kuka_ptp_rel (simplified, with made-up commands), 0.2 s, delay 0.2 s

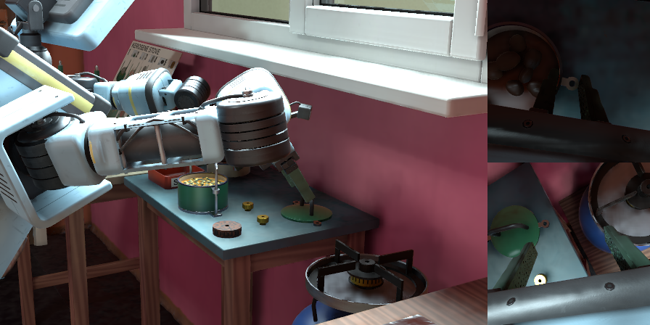R joints 148 59 -106 120 -112 83 88, 565 -319 843, 49 -22 -84, -43 -90 -1, 88. L joints 121 21 -82 83 61 -72 -134, 689 50 788, 50 -17 -85, -32 -95 0, 27. Torso joints 235. Base. Camera -342 -1289 1255, 60 76 -26, 79 -62 1

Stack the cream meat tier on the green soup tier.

R: PTP_REL {A1 -0.05, A2 -0.02, A3 -0.03, A4 -0.08, A5 -0.02, A6 -0.06, A7 -0.04}
L: PTP_REL {A1 2.24, A2 2.20, A3 0.94, A4 6.92, A5 2.19, A6 -3.03, A7 2.53}
L: GRIP(0.0)
